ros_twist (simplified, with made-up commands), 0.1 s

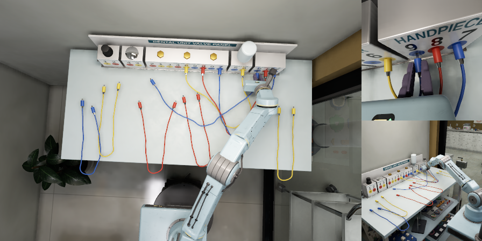R 815 -302 58, 76 0 -64, -1 -100 -1, 13. Base. Camera 494 35 1264, 9 1 -100, 5 -100 0

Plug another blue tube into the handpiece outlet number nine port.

twist: {linear: {x: 0.032, y: 0.008, z: 0.002}, angular: {x: 0.00, y: 0.00, z: 0.00}}
gripper: {position: 0.000}
cmd_vel: {linear: {x: -0.003, y: 0.000}, angular: {z: 0.00}}
